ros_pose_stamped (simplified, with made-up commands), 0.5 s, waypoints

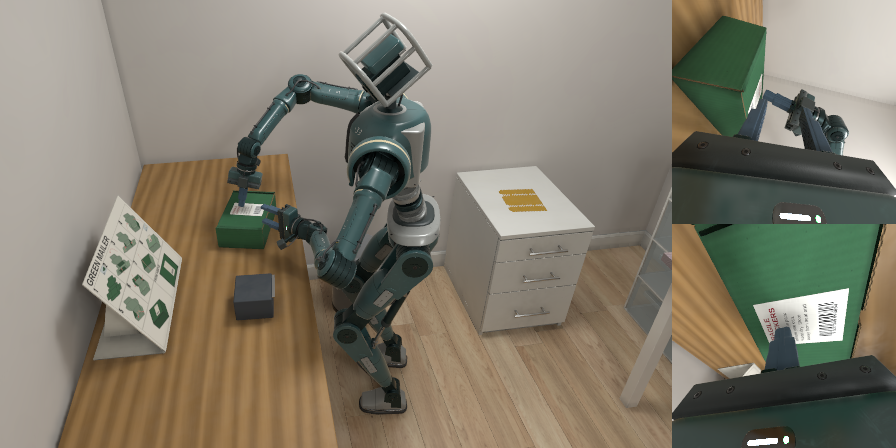R 535 1 110, 19 16 -97, -98 -3 -20, 0. L 420 113 140, 88 -47 0, 0 0 100, 46. Base. Camera 14 1567 1119, 10 -82 -56, -99 -11 -1
right_pose: {position: {x: 0.5348, y: 0.0014, z: 0.1095}, orientation: {x: -0.718, y: 0.684, z: -0.015, w: 0.124}}
right_gripper: {position: 0.0000}
left_pose: {position: {x: 0.4202, y: 0.1127, z: 0.1403}, orientation: {x: 0.605, y: 0.366, z: 0.364, w: 0.607}}
left_gripper: {position: 0.0459}
base: {forward: 0.0000, left: 0.0000, turn_left: 0.000}

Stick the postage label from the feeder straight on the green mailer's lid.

right_pose: {position: {x: 0.5170, y: 0.0004, z: 0.0894}, orientation: {x: -0.719, y: 0.684, z: -0.014, w: 0.123}}
left_pose: {position: {x: 0.4179, y: 0.1982, z: 0.1828}, orientation: {x: 0.605, y: 0.366, z: 0.363, w: 0.606}}
left_gripper: {position: 0.0703}
